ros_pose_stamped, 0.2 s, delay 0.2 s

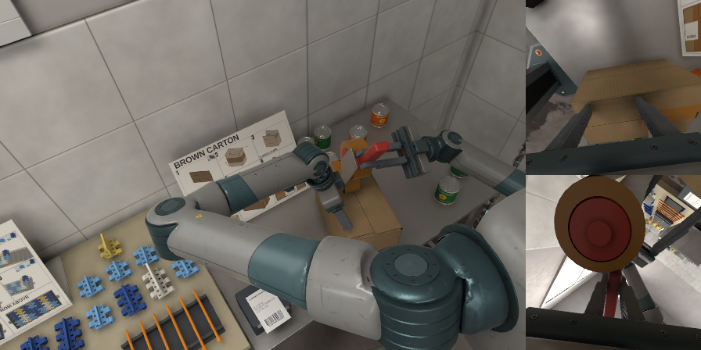R 480 68 384, -3 97 24, -89 9 -44, 22. L 476 121 194, -3 -35 -94, 100 -9 0, 90. Base. Camera -62 427 1077, 64 -12 -76, -30 -95 -10
right_pose: {position: {x: 0.4797, y: 0.0682, z: 0.3841}, orientation: {x: -0.530, y: 0.313, z: 0.419, w: 0.667}}
right_gripper: {position: 0.0221}
left_pose: {position: {x: 0.4756, y: 0.1206, z: 0.1940}, orientation: {x: 0.725, y: 0.665, z: -0.131, w: 0.121}}
left_gripper: {position: 0.0905}
base: {forward: 0.0000, left: 0.0000, turn_left: 0.000}

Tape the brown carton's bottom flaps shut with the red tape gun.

right_pose: {position: {x: 0.4053, y: 0.0741, z: 0.3625}, orientation: {x: -0.559, y: 0.277, z: 0.388, w: 0.679}}
right_gripper: {position: 0.0000}
left_pose: {position: {x: 0.4756, y: 0.1210, z: 0.1892}, orientation: {x: 0.725, y: 0.666, z: -0.129, w: 0.119}}
left_gripper: {position: 0.0904}
